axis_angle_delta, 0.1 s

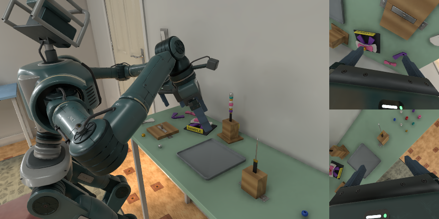R 417 -404 1052, 37 -17 -91, -42 -91 0, 110. L 512 65 906, 31 -11 -94, -34 92 -22, 110. Base. Camera 123 -923 1337, 30 87 -39, 93 -35 -8

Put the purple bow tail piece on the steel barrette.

right position: 0.0 0.0 0.0
left position: 0.0 0.0 0.0
base: 0.3 0.9 -0.1
